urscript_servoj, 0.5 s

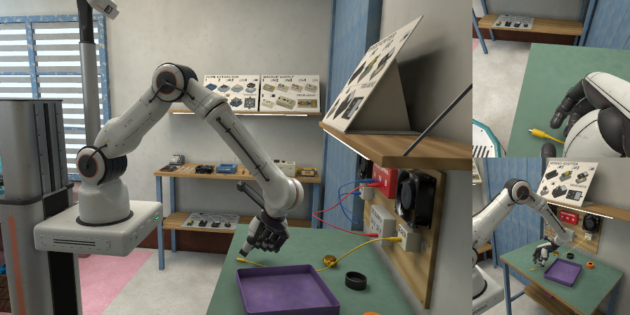R joints 11 42 96 11 80 -117, 517 23 826, -47 -1 -88, 27 95 -16, 12, tips 24 43 155, 25 91 157, 8 62 105, -14 57 94, -30 55 85. Torso joints 517. Base. Camera 606 -910 1297, -13 98 -18, 99 14 1
servoj([0.1917, 0.7259, 1.6787, 0.1875, 1.4003, -2.0411])
rq_move(232)
set_thumb([0.024, 0.043, 0.155])
set_index([0.025, 0.091, 0.157])
set_middle([0.008, 0.062, 0.105])
set_ring([-0.014, 0.057, 0.094])
set_little([-0.030, 0.055, 0.085])
set_torso([0.517])
set_base([0.000, 0.000, 0.0000])

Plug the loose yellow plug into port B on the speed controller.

servoj([0.1533, 0.7464, 1.7404, 0.2545, 1.3030, -2.0490])
set_index([0.025, 0.090, 0.157])
set_middle([0.008, 0.062, 0.106])
set_ring([-0.014, 0.058, 0.093])
set_little([-0.030, 0.055, 0.084])
